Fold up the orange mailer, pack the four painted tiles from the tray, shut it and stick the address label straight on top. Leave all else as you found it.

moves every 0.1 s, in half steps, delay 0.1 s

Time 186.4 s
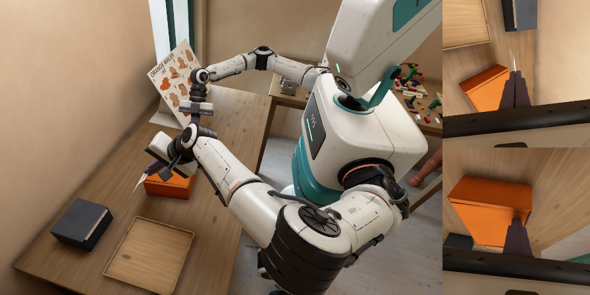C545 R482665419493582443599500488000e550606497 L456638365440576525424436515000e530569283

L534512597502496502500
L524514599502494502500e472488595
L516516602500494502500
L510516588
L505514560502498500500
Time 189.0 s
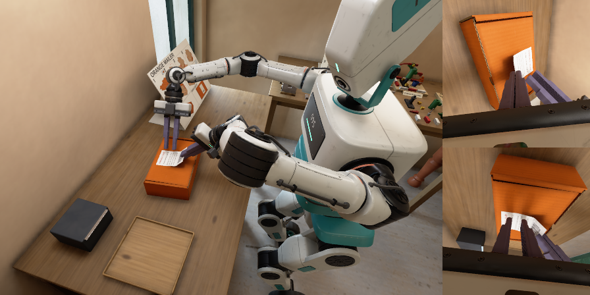C545 R460661407494582443599499489020e534604477 L475660401434572522428431508000e517573321

R494536478 L506508500500500500511
R500524496
R502516500
L502504500
L500498498500502498500
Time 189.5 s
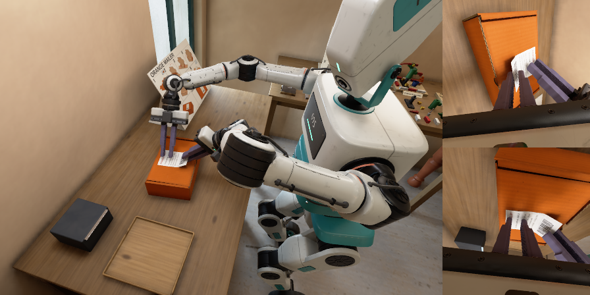C545 R459665403493582443599501488020e532606472 L477662400433571522429430508011e517575322

L514482488498500490500
L523462473498500482500
L515442456498500478500
R502512500 L501432438498500480540
R504494500 L486450420498500486540e534470409
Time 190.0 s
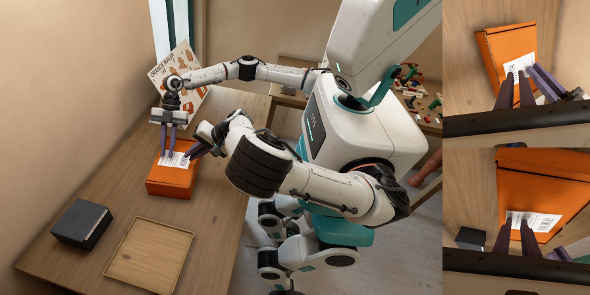C545 R459665403493581443599501488020e532606472 L480652393443579521420440509011e520568313

R512478498 L476474405498500490540
R546476493 L474484401500500492540
R584488490 L478484404500500492540
R570514494 L476484405498498492530
R528534499 L472486403498498492500e540512429
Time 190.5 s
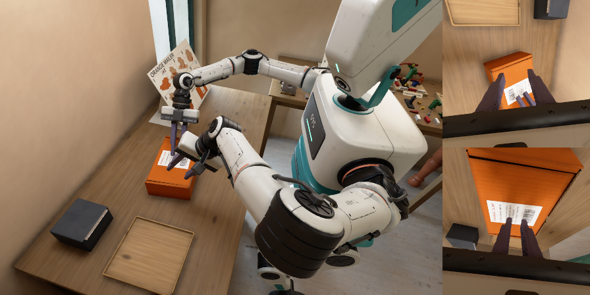C545 R471661401493582443599501488020e536604480 L474644367450584521415448510051e529567286

R504532500 L476490419498500494500
R500512500500500498524 L485492444498500496500
R494498500 L491496472
R486482500 L496500492
R474480503
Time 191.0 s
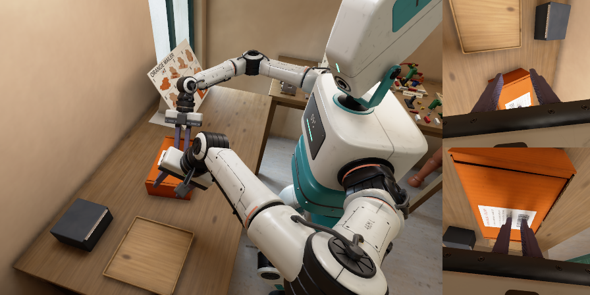C545 R471664401493582443599500488020e538605483 L470642351454587520413452510060e537570273

R464492505
R472514503
R488528500
R498522500
R500512502
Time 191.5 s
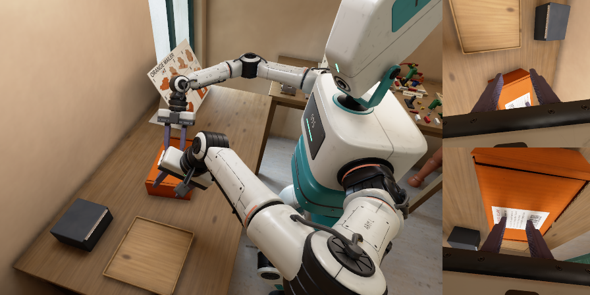C545 R465665402493582443599500488044e535606478 L470642351454586519413451510060e537570273

R500494504
R502470510502500500516
R511444534500500500500
R521434562e529464545
R528442581
